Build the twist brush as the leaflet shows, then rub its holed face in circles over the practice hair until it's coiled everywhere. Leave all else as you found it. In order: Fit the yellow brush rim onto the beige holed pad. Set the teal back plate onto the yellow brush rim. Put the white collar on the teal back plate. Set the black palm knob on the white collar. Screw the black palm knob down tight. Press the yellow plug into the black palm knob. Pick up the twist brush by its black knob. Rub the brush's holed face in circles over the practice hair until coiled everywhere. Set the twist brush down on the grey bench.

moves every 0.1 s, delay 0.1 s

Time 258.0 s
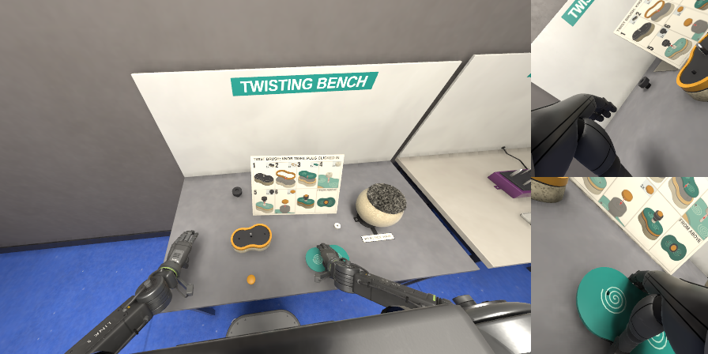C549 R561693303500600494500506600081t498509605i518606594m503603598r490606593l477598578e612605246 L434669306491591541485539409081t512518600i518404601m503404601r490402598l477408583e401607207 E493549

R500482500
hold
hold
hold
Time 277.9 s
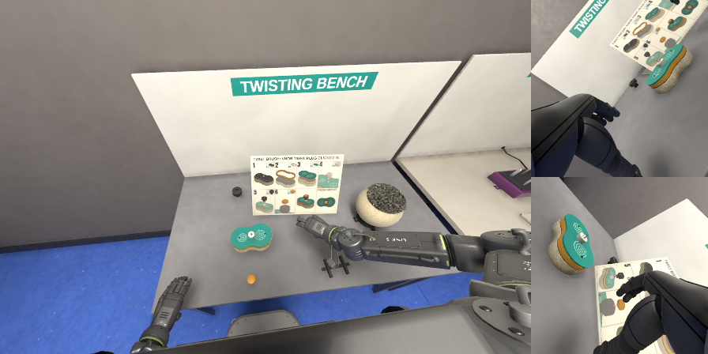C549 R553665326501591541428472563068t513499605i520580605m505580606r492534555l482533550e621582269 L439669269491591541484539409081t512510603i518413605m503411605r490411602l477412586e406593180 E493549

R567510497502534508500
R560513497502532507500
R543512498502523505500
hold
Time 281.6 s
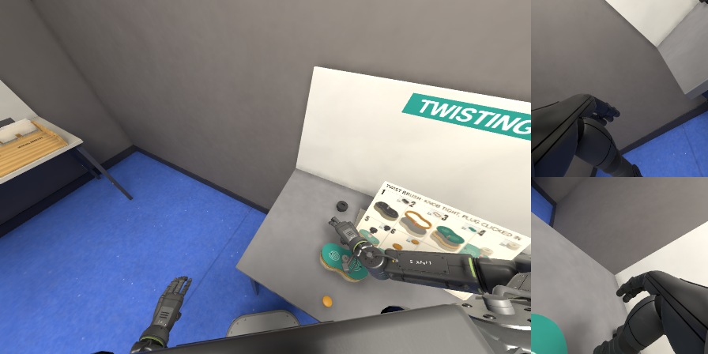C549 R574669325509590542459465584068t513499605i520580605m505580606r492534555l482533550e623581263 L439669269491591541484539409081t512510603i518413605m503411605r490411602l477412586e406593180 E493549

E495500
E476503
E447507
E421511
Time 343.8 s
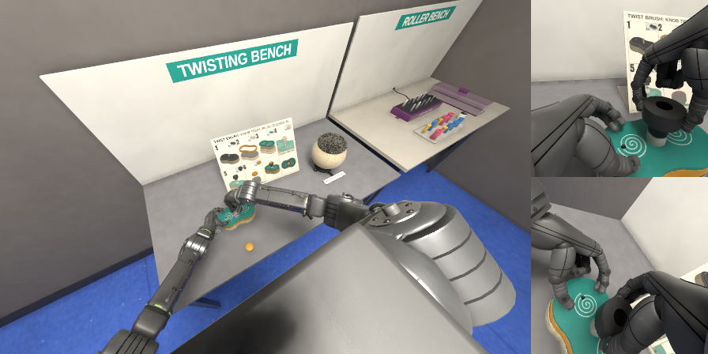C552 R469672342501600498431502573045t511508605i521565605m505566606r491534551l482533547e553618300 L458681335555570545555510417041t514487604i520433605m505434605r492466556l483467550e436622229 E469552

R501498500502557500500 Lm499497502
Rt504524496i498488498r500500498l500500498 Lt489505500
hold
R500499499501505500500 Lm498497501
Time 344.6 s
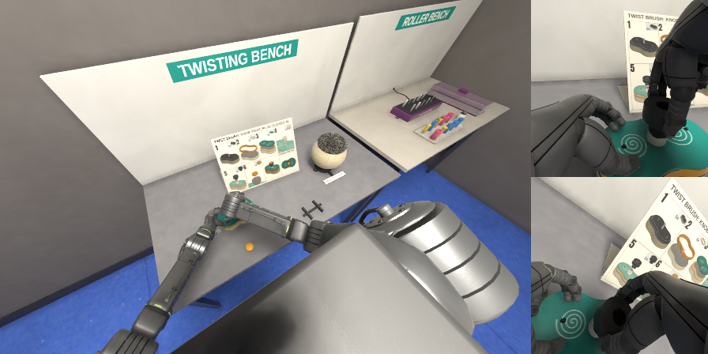C552 R469672343500600500485500599045t513508605i521566606m505566606r492534548l482534543e543623290 L458681335555570545555510417041t514487605i520433605m506434605r492466556l483467550e436622229 E469552

R499499499500498500500t501506500i500497500m500497499 Lt489506499
R499499498500493500500t500499500i500501500m500501500r500499501l500499501
R498499498500474500500t500499500i500501500m500501500
R499500498500453500500t500498500i500502500m500501500
R499500499500436500500t500497500i500502500m500501500
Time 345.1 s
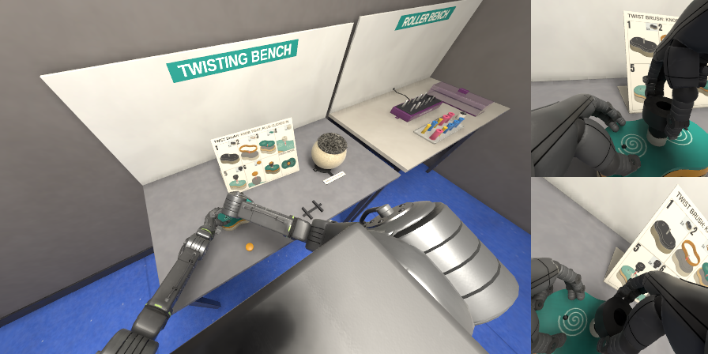C552 R469672342500600500465500594049t512507605i521568606m505569606r492533549l482533544e548622293 L458681335555570545555510417041t514487605i520433605m506434605r492466556l483467550e436622230 E469552

R500500499500428500500t500496500i500505500m500505500r500500501l500500501e542466553
R501500499499425501500t500499500m500505499r500500503 Lt489507499
R502500500499425501500t500501500i499503500m500503499l500501503 Lt489507498
R504500502499426501500l500500503 Lm497497500
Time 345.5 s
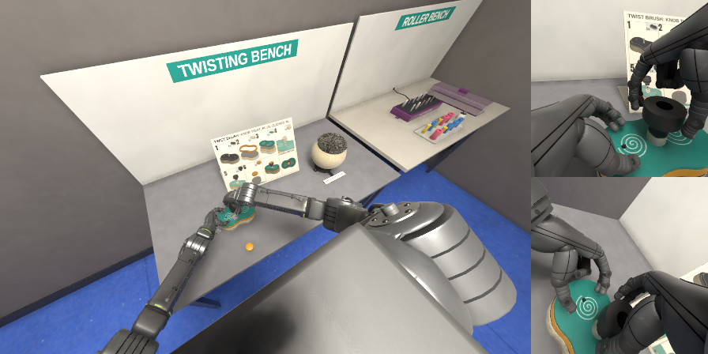C552 R468672341502600500409502540056t512504605i521572606m505574605r492533551l482533545e558611310 L458681335555570545555510417041t514487605i520433605m506433605r492466556l483467550e436622230 E469552

R504498504499426501500m500499500r500500502
R502497504499426502500
R499496502498425502500r500500502l500500501 Lm498497501
R498496500498424503500r500500503l501500502
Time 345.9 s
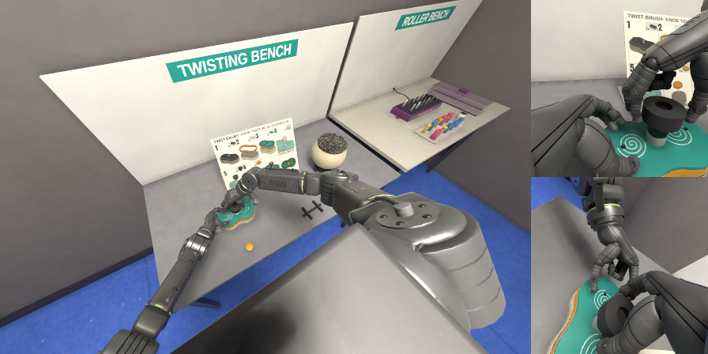C552 R470673342502600501407503463055t512505605i520573606m505573605r492533553l482533548e550602321 L458681335555570545555510417042t513488604i520433605m505433604r492466556l483467550e436622229 E469552

R498496499498427502500 Lm498497502
R498496499498446502500 Lt489506500
R499496499498468501500l500500501 Lt489505500
R500498499
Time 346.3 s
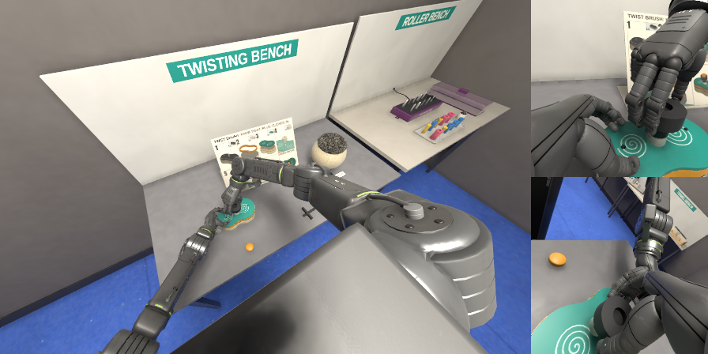C552 R469672342499600500449500414055t513505605i520573606m505573605r492533556l482533550e532598322 L459681335555570545555510417042t514488604i520433605m505434605r492466556l483467550e437622229 E469552

hold
hold
Rt500501500
Rt500499500i500499500m500497500
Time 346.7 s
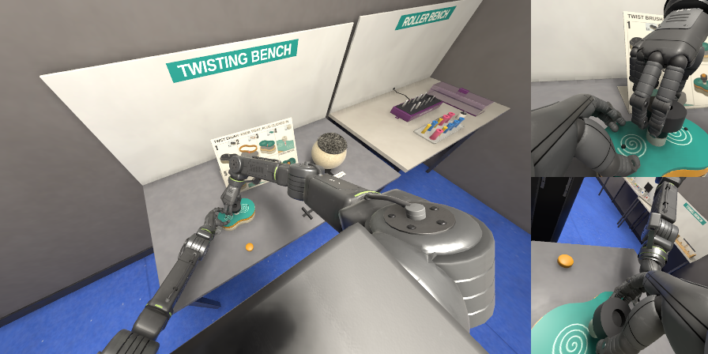C552 R469672342500600500451500413055t512505605i520573606m505573605r492533556l482533550e530598322 L458681335555570545555510417041t514487604i520433605m505433605r492466556l483467550e436622229 E469552

R499500501500502500500i500497500m500495500
R499500502500503500500m500495500
R500500502500505500500t500499500i500496500m500495500
R500500501500508500500i500496500m500495500
R500501501500527500500i500496500m500498500e532504502
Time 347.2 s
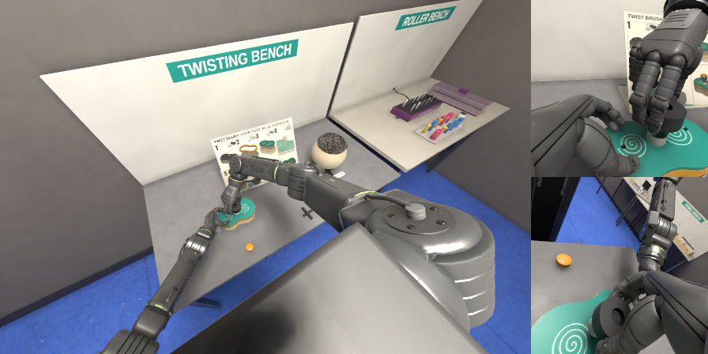C552 R469672342500600500448500414052t512504605i520569606m505567605r492533556l482533550e531598322 L458681335555570545555510417041t514487604i520433605m505433605r492466556l483467550e436622229 E469552

R500501501500548499500t500499500i500495500m500500499 Lm499497502
R501501501500565499500t500501500i500499500m500498500
R501500501500574500500t501509500i499496499m500495499r499501499l500500499
R500499500500576501500t501517499i499492499m500490498r500500497l500500498e556514484
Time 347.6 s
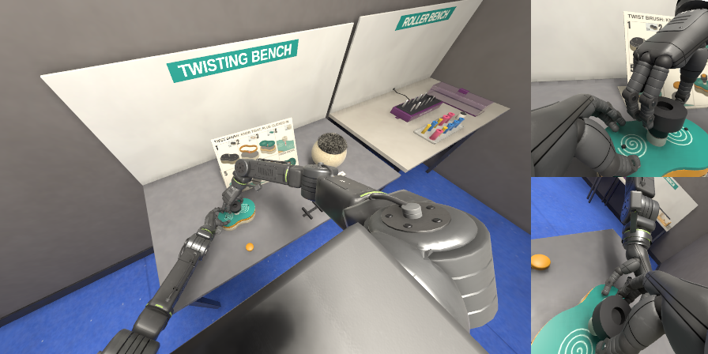C552 R469672342502600501414502449051t512504605i520568606m505568605r492533556l482533550e548600322 L458681335555570545555510417041t514487604i520433605m506434605r492466556l483467550e437622229 E469552

R499499499500577502500t501522498i499488498m500487497e543525472
R498499499501577503500l501500498 Lm498497501
R498498500502578503500t503522497i498486498m500485497r500500498l501500498
R499498501502579503500i498487498r500500498
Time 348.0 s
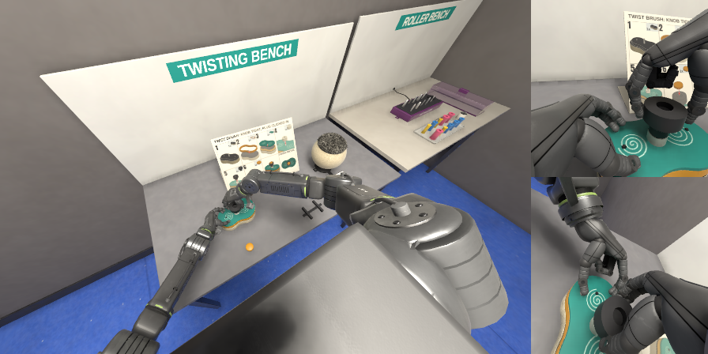C552 R469672342503600499404503527045t510508605i521566605m505566605r492533553l482533548e558609312 L458681335555570545555510417041t514488604i520433605m506434605r492466556l483467550e436622229 E469552

R500498502502580502500t506522496i498488498r500500498l500500498
R501498502502580501500t507523496i499489498r500500498l500500498 Lt489505499
R501498501502576500500
R500498500502556500500m500488496r500500498l500500498
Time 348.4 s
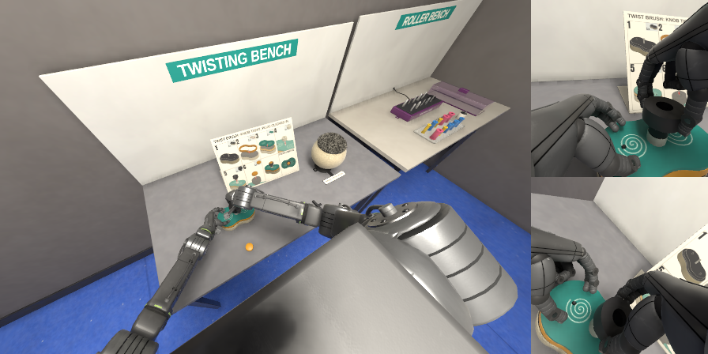C552 R469672343500600498456502590045t511507605i520565605m505565606r492533550l482533545e548621295 L458681335555570545555510417041t514487604i520433605m505434605r492466556l483467550e436622229 E469552

R499498499502533500500
hold
Rr499501499l500501499
Lm497497501
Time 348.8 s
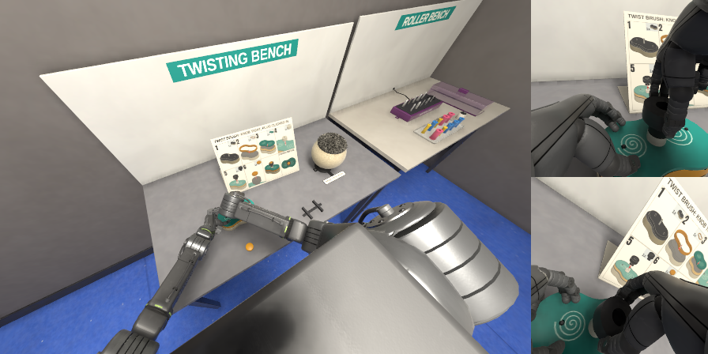C552 R469672343500600499492501600045t512508604i520565605m505565606r492533549l482533544e541623290 L458681335555570545555510417041t514488604i520433605m505434605r492466556l483467550e436622229 E469552

hold
Rt503518498i499492499m500490497
R498498498500499500500t501506500i500497500m500497499
R498498498500494500500t500499500i500501500m500501500
R498499498500475500500t500498500i500501500m500501500e522494514
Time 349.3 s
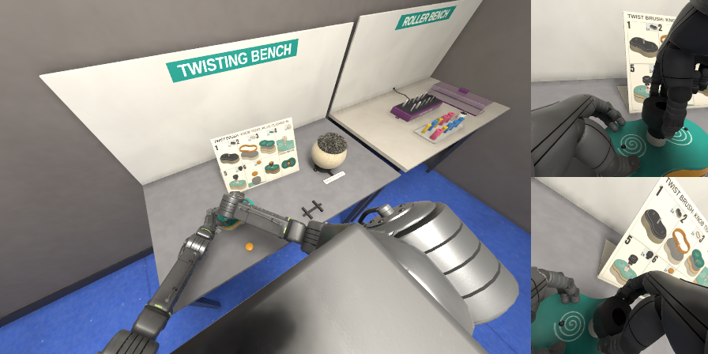C552 R469672343500600500493500600046t512507605i521566606m505566606r491534548l482534543e541623290 L458681335555570545555510417041t513487604i520433605m505433605r492466556l483467550e436622229 E469552

R498499498500453500500t500498500i500501500m500501500 Lt489505500
R499500498500436500500t500497500i500502500m500501500
R500500498500428500500t500496500i500506500m500505500r500500501l500500501 Lm498497502
R500500498500425501500t501499500i500505500m501506499r500500503l500500503
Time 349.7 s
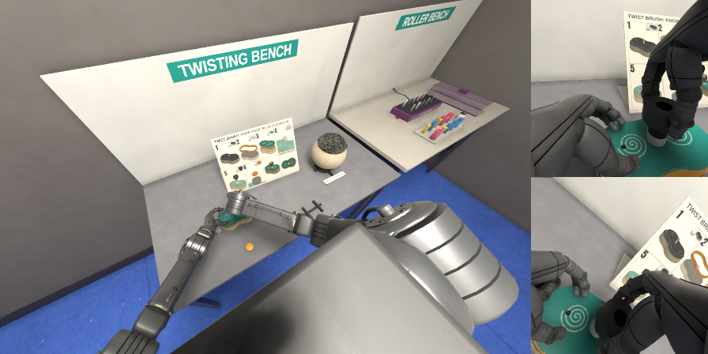C552 R469672342501600500448501585052t512505605i521569606m504569606r491534548l482534543e553619300 L458681335555570545555510417041t514487605i520433605m505433605r492466556l483467550e436622230 E469552

R501499499499424501500t501501500i499503500m501504499l500499502
R502500501499425501500t501502500m501501500r500501504l500499505 Lm499498501
R503499503499426501500t500502500m500499500r500500504 Lt489506499
R502498505499426502500r500500504
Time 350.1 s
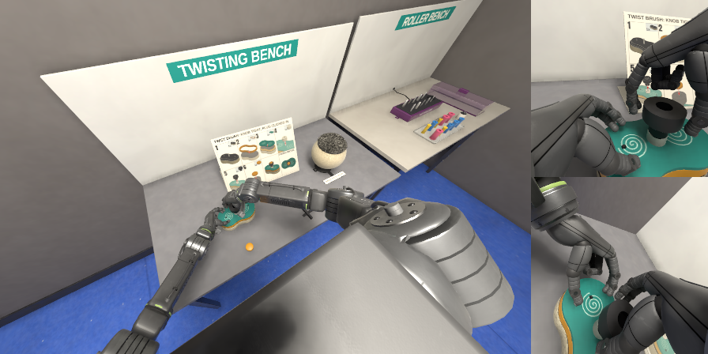C552 R469673341502600500402502520056t513505605i520573606m505574605r492534552l482533547e557605317 L458681335555570545555510417041t514487605i520433605m505433606r492466556l483467550e436622229 E469552

R500497503499425502500
R498496501498424503500l501500501 Lt489506498
R498496499498427503500 Lm498498500
R498496498497446502500
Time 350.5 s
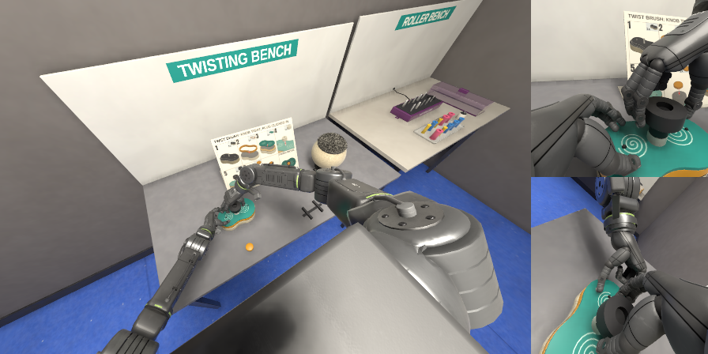C552 R470673342502600502417502444055t512505605i520573606m505573605r492534555l482533550e542600322 L458681335555570545555510417042t514487605i520433605m505433605r492466556l483467550e436622229 E469552

R499496498498468501500 Lm498499501
hold
hold
Rt500501500
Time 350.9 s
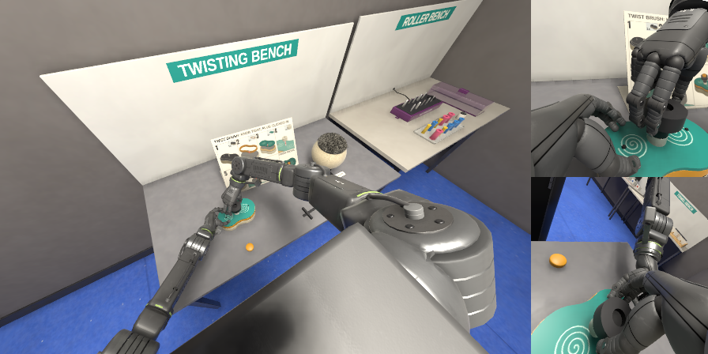C552 R469672341500600500444500417055t512505605i520573606m505573605r492534555l482533550e534598322 L458681335555570545555510417042t514488604i520433605m505433605r492466556l483467550e437622229 E469552

hold
R499500500t501500500i500498500m500497500
R499501501500501500500t500499500i500496500m500495500
R500501502500503500500t499500500m500495500 Lt489504500
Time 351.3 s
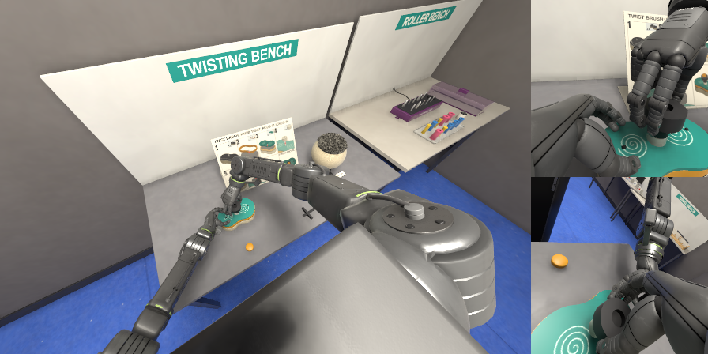C552 R469672341500600500444500417054t513505605i520572606m505572605r492534555l482533550e533598322 L458681335555570545555510417042t514488604i520433605m505433605r492466556l483467550e437622229 E469552

R500500501500504500500t499500500i500496500m500495500
R500500501500509500500i500496500m500495500
R500500501500527500500i500495500m500495500
R500501501500548500500i500495500m500501500e550508498
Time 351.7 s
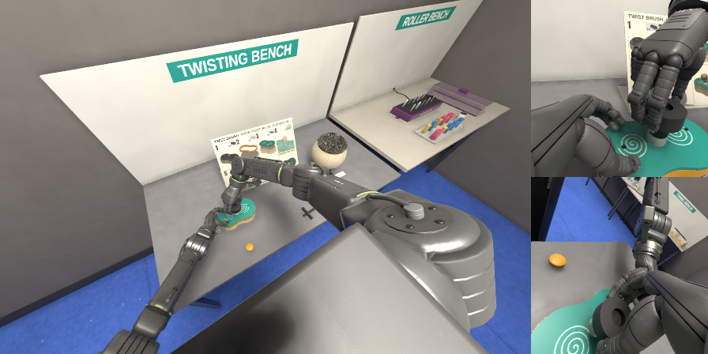C552 R469672342500600500439500421050t512504605i520567606m505567605r492534555l482533550e536599322 L459681335555570545555510417042t514487605i520433605m505433605r492466556l483467550e437622229 E469552

R501501502501565499500t501505500i500498499m500498499
R501501501500573500500t501514499i499494499m500494498r500500498l500500498 Lm498500501
R500500500500575501500t501522497i499489498m500489497e549515481 Lt488505499
R499499499500575503500t501521497i498487498m500488497r500500497
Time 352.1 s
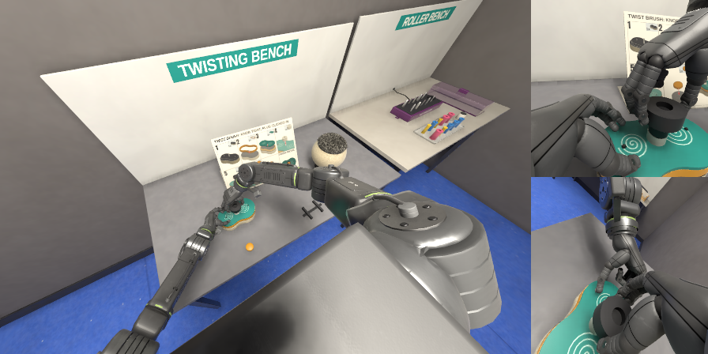C552 R469672343503600501403503475046t513508604i520567605m505567605r492534554l482533549e553602321 L458681335555570545555510417041t514487605i520433605m505433605r492466556l483467550e436622229 E469552

R499499499501575503500t502522497i498485498m500486497l501500498
R499498500502577503500r500500498
R499498501502578502500t505522497r500500498l501500498
R500498502502580501500t506523497i499487498r500500498l500500498
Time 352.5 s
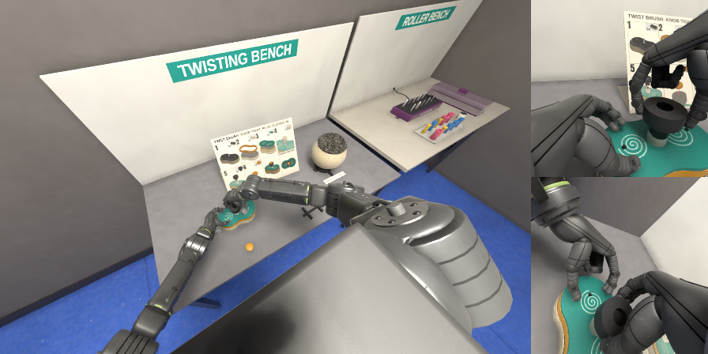C552 R469672342502600499414502551045t509508604i520565605m505566605r492534552l483533547e557613306 L458681335555570545555510417042t514488605i520433605m505434605r492466556l483467550e436622229 E469552

R501499502502580501500
R501499501502577500500i499488498r500500498l500500498e445523458
R501499499502559500500 Lm498500501
R500498499
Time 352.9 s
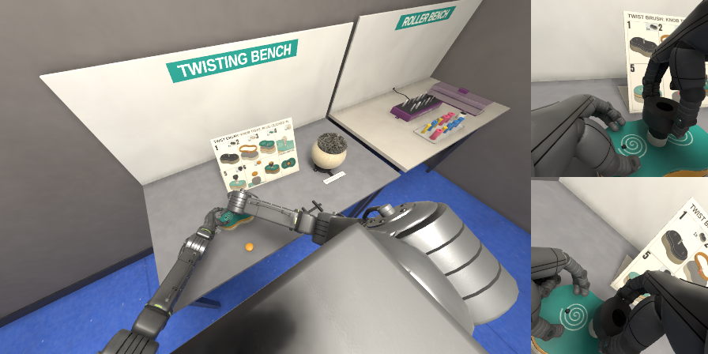C552 R469672343499600499488501599045t511507605i521565605m505565605r492534549l482533544e543622293 L458681335555570545555510417042t514488605i520433605m505433605r492466556l483467550e436622230 E469552

Rt505525496r500501498l500501499
hold
hold
Lt489504499
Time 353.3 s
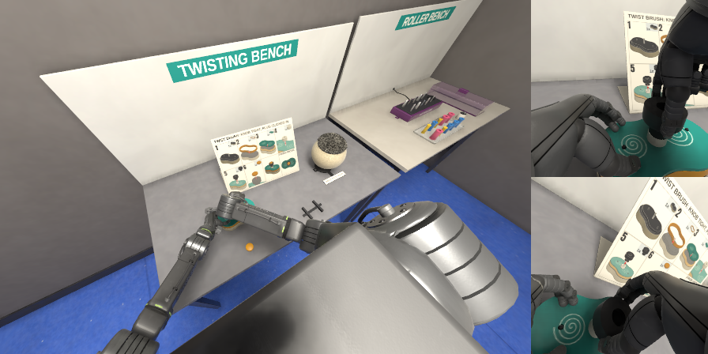C552 R470672343500600500501500600045t512508605i521565605m505565605r492535548l482534543e540623291 L458681335555570545555510417042t514488605i520433605m505434605r492466556l483467550e436622229 E469552

Rt504520497i498490498m500490497r500501500
R498499499500499500500t501507500i499496500m500496499
R498499498500495500500t500499500i500501500m500501500r500499500 Lt489503499
R498499497500478500500t500499500m500501500r500499500
R498500497500458500500t500498500i500501500m500501500e536492520
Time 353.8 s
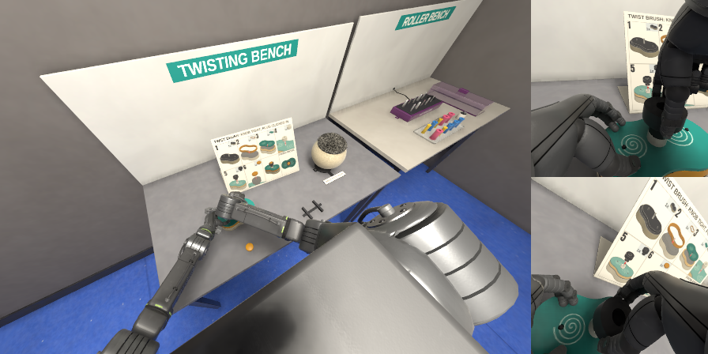C552 R469672343500600500499500600048t512506605i520567606m505567606r492535548l482534543e541623291 L458681335555570545555510417042t514488604i520433605m505433605r492466556l483467550e436622229 E469552

R499500498500442500500t500497500i500502500m500501500
R500500499500434500500t500496500i500505500m500504500r500500501l500500501
R500500499500431501500t501499500i500506500m501505500r500500503l500498502
R500500499499429501500t501501500i500504500m501505499r500499503l500499504
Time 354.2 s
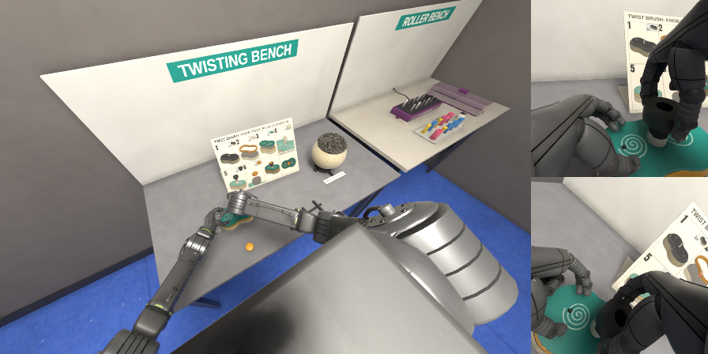C552 R469672342501600500443501582054t512503605i521570606m505571606r492534548l482534544e555617302 L458681335555570545555510417042t514488604i520433605m505433605r492466556l483467550e436622229 E469552

R501500499499429501500t501502500m500502500r500500505
R502499501499430501500i499500500m500499500
R503499503499431501500l500500501
R502498504499431502500t500501500r500500502l501500503
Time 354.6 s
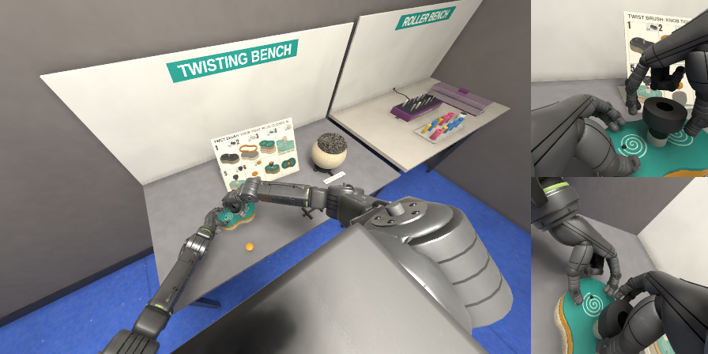C552 R469673341502600500402502519056t513505605i520573606m505573606r492534553l482533547e557604318 L458681335555570545555510417042t514488604i520433605m505433605r492466556l483467550e436622229 E469552

R501497504499431502500
R499496501499430503500r500500502l500500501
R498496500498429502500l500500501 Lm498500500
R498497499498431502500
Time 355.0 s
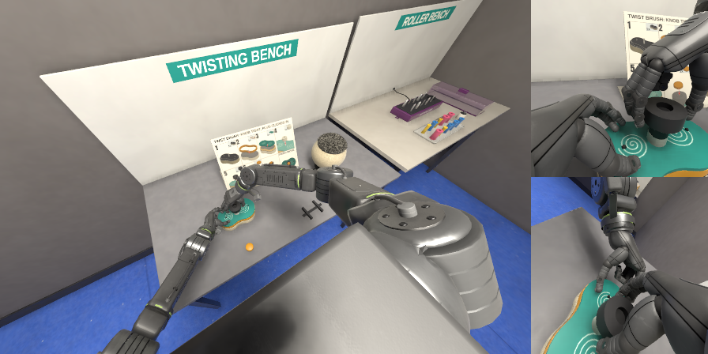C552 R470673342501600501420502440055t513506605i520573606m506573606r492534555l482533550e544600322 L458681335555570545555510417042t514488604i520433605m505433605r492466556l483467550e436622229 E469552

R498497499498447501500e439484502 Lt489502499
Lm498501501
R500497499499486500500
hold
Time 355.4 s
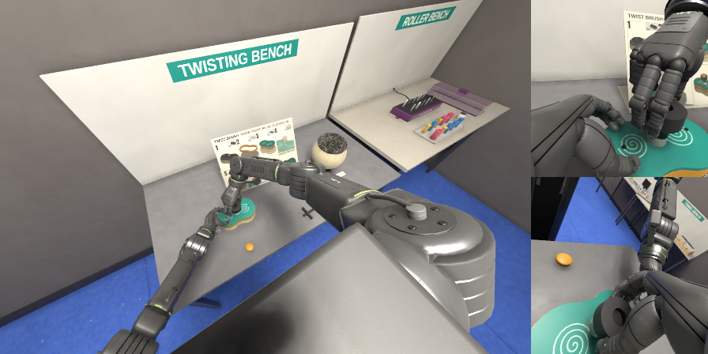C552 R469672341500600500453500412055t513505605i520573606m506573606r492534556l482533550e530596323 L459681335555570545555510417042t514488604i520433605m505433605r492466556l483467550e437622229 E469552

hold
hold
Rt500502500 Lt489502500
Rt499500500i500499500m500498500
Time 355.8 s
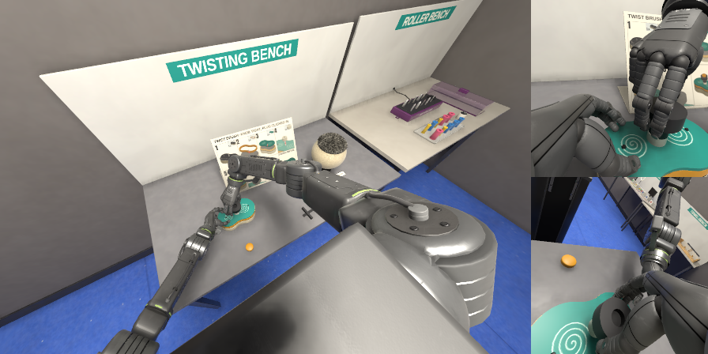C552 R469671341500600500455500411055t513505605i520573606m506573606r492534556l482533550e529596323 L458681335555570545555510417042t514488604i520433605m505433605r492466556l483467550e436622229 E469552

R500500500500501500500t499500500i500497500m500495500
R500501501500503500500t499500500
R500501502500504500500t500501500i500497500m500495500
R500501501500507500500t501500500i500496500m500494500 Lm498502500
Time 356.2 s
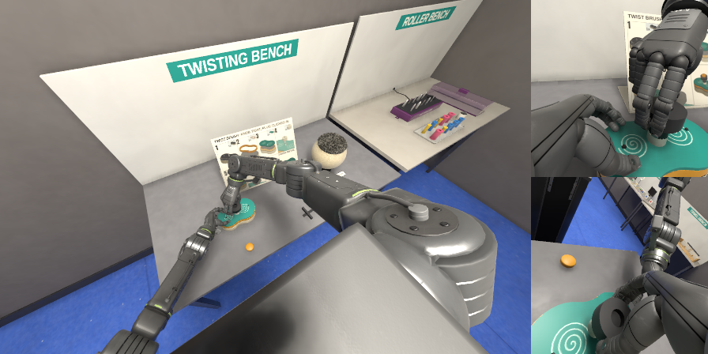C552 R469672342500600500454500411052t512505605i520571606m506568606r492534556l482533550e529596323 L458681335555570545555510417041t514487605i520433605m505433605r492466556l483467550e436622229 E469552

R500500501500525500500i500496500m500494500
R500500501500546499500i500496500m500499500
R501500502500564499500i500495500
R501500502501573500500t500501500i500499500m500498499e567504498 Lt489503499
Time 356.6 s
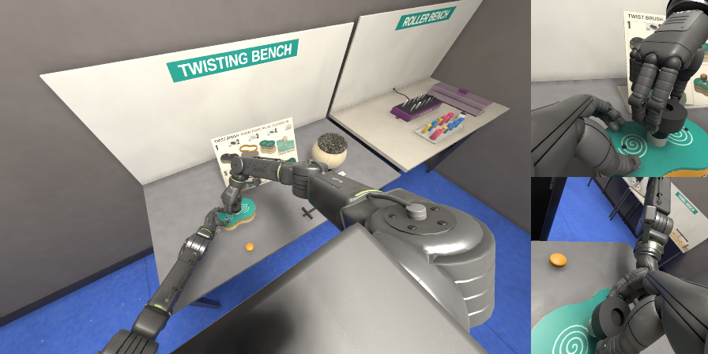C552 R469672342501600500431501428050t513504605i520567606m506566606r492534556l482533550e541599323 L459681335555570545555510417041t514487605i520433605m505433605r492466556l483467550e436622229 E469552

R501500501500576501500t500509500i500496499m499493498r500500499l500500499e559507491
R500499499500575502500t500518499i499491499m499488497r500500497l500500498e547519478
R499499499500575503500t501524497i499487498m499485496
R499498500501576503500t502522497l501500498 Lt489503498
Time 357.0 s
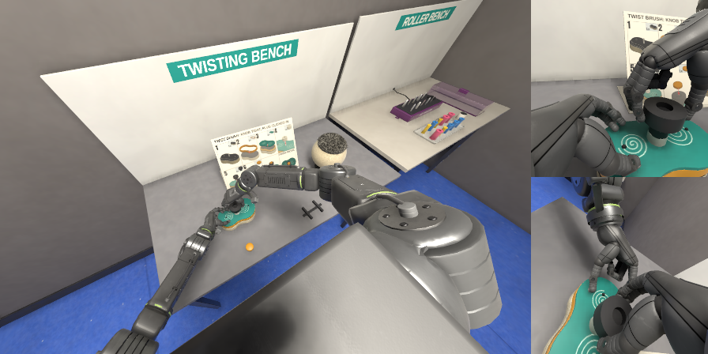C552 R469672342503600500400503499046t511508605i520566605m505567606r492534554l482533549e557603319 L458681335555570545555510417042t514488605i520433605m505433605r492466556l483467550e436622229 E469552

R499498502502578503500t505523497i499488498m500485496r500500498l501500498
R500498502503579502500r500500498
R501498502503580501500r500500498l500500498 Lt489502499
R501498502502579500500
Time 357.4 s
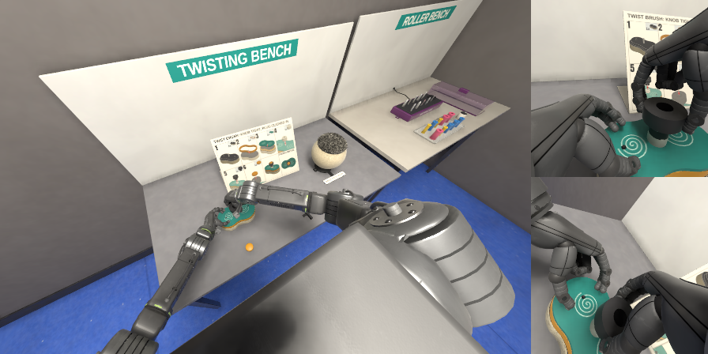C552 R469672342501600498430502572045t510508605i520565605m505566606r492534552l483533547e554617302 L458681335555570545555510417042t514488604i520433605m505434605r492466556l483467550e436622229 E469552

R501498501502562500500t506524496r499500498l500500498 Lt489502500
R501498500502539500500
Rt508524496r500500498l500500498 Lt489502500
hold
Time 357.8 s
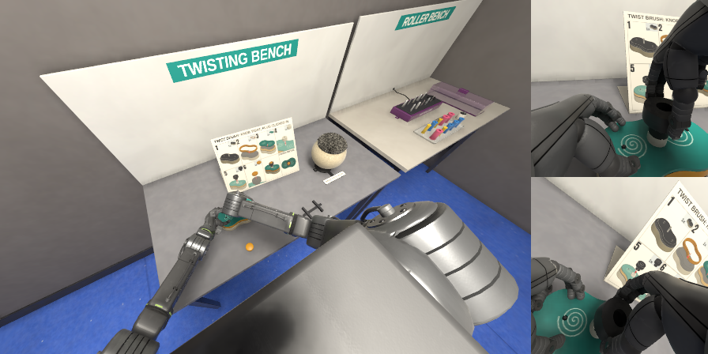C552 R470672343500600499485501599045t508508604i521565605m506566606r492534550l482533545e544622292 L459681335555570545555510417042t514488604i520433605m505433605r492466556l483467550e436622229 E469552

Rt510524497m499485496r500501498l500501499 Lt489501500
Lt489501499
Rt510520498i498491499m499487497
R500498499500499500500t504509500i499496500m500495499r500500501 Lm499502500
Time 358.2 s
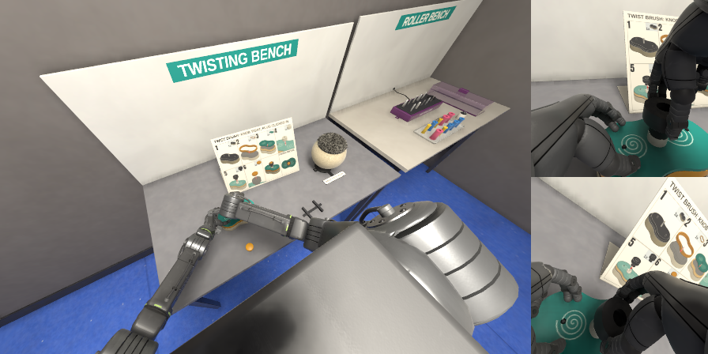C552 R469672343500600500488500599045t509508604i521565605m506566606r492535548l482534544e543623292 L458681335555570545555510417042t514488605i520433605m505433605r492466556l483467550e436622229 E469552

R500498498500496500500t499500500i500501500m500501500r500499501l500499500
R499499497500479500500t499499500m500501500
R499499498500458500500t500498500i500502500m500501500e534488523
R499500498500440500500t500498500i500502500m500501500 Lm498502501
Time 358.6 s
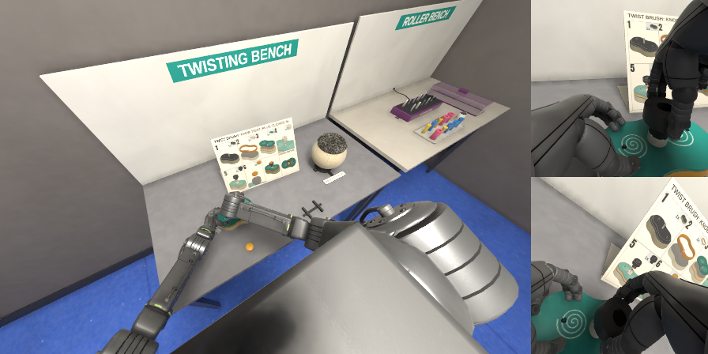C552 R469672342500600500477500597049t509506604i521567606m505568606r492534549l482533544e547622294 L458681335555570545555510417042t514488604i520433605m506434605r492466556l483467550e436622229 E469552

R500500498500430501500t500496500i500504500m500504500l500500501
R501500498499425501500t502498500i499506500m500506499r500500503l501499502
R502500499499424501500t503501500i499504500m500504499l501500504
R503499501499426501500m500501499r500499503
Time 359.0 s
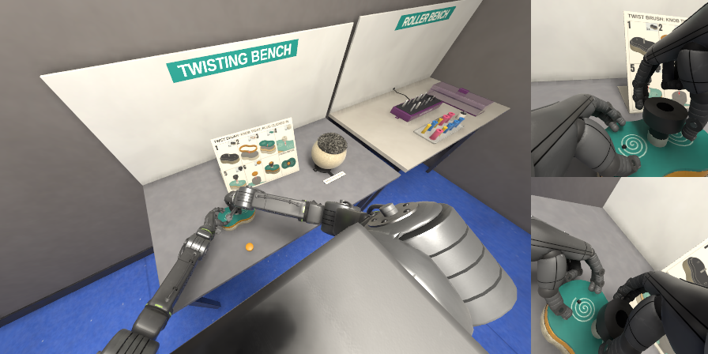C552 R468672341502600500412502547057t510504604i521572606m505574606r492533551l482532546e558611310 L458681335555570545555510417042t514488604i520433605m505433605r492466556l483467550e436622229 E469552

R503499503499428501500t502502500r500500502l500500502
R503498505499428501500r500500502l500500501
R501497504499427502500r500500502l500500502
R499497501498425503500 Lt488500499
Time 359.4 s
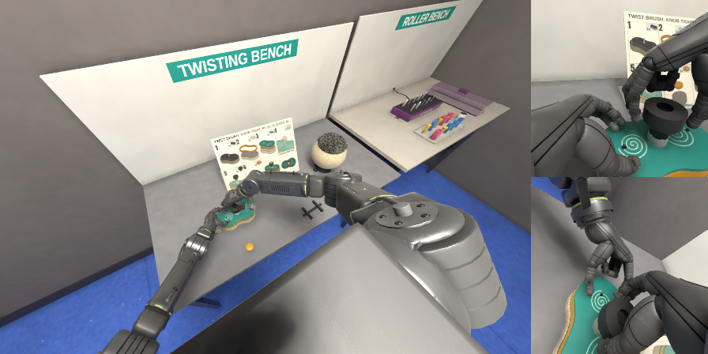C552 R470673341503600501402503481055t512505604i520573606m505573605r492533553l482533548e552601321 L458681335555570545555510417042t514488604i520433605m505434605r492466556l483467550e436622229 E469552

R498496499498424503500
R498496499498439503500r500501501l500500501 Lm498502500
R498496499498462502500
hold
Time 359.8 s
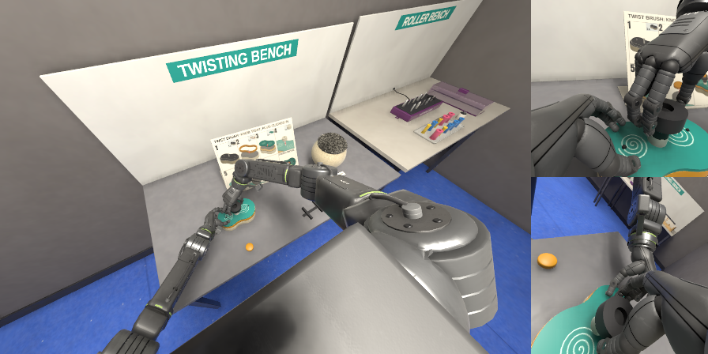C552 R470672342500600501440501420055t512505604i520573606m505573605r492533555l482533550e534598323 L458681335555570545555510417042t514488604i520433605m505434605r492466556l483467550e436622229 E469552

Rr500500501
hold
hold
R500500501500501499500t501502500m500499500
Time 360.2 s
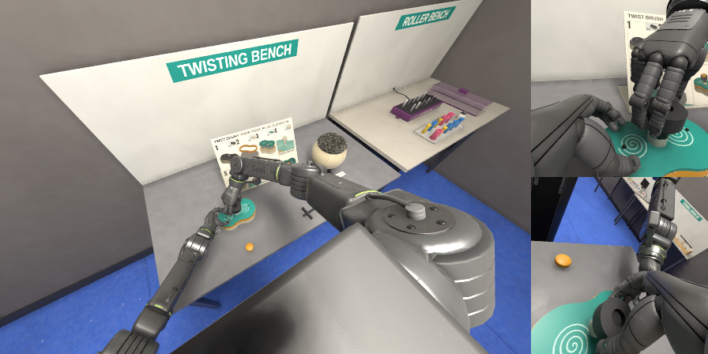C552 R469672341499600500448500415055t512505604i520573606m505573605r492534556l482533550e532598322 L458681335555570545555510417042t514488604i520433605m505433605r492466556l483467550e436622229 E469552

R500500501500503499500t500501500i500497500m500495500
R500500501500504500500
R500500501500508500500i500496500m500495500 Lt488500500
R500501501500527500500i500496500m500495500
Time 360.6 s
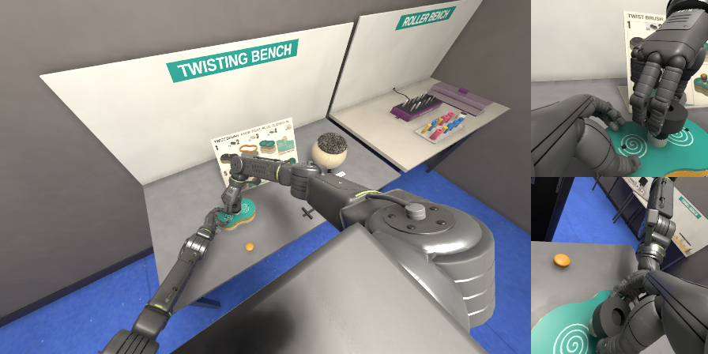C552 R469672342500600500445500417051t512506604i520570606m505568605r492534556l482533550e533598323 L458681335555570545555510417042t514488604i520433605m505433605r492466556l483467550e436622229 E469552

R500501501500548499500i500496500m500495500e551507499
R500501501500565499500i500495500m500499500 Lt488500499
R501500501500574500500t501501500i500499500
R500500500500575501500t501510500i499495499m500495499r500500499l500500499e553512485 Lm498503500
